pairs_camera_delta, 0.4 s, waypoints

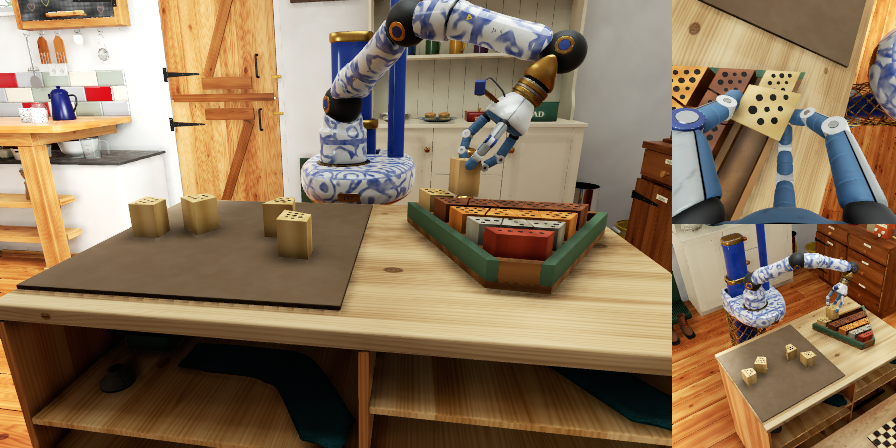R 267 -122 849, -58 76 29, 26 -17 95, 40, tips 0 -57 146, 10 8 146, -11 8 146. Base. Camera 285, -2 -95 -30

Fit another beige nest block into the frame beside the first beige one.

position x=-4 y=+39 z=+16 rotation rx=+0.2 ry=-1.4 rz=-0.3 grip=-15 thumb thumb_x=+0 thumb_y=+18 thumb_z=-1 index index_x=+0 index_y=-11 index_z=-3 middle middle_x=+1 middle_y=-11 middle_z=-3 | base forward=+0 left=+0 turn_left=+0.0
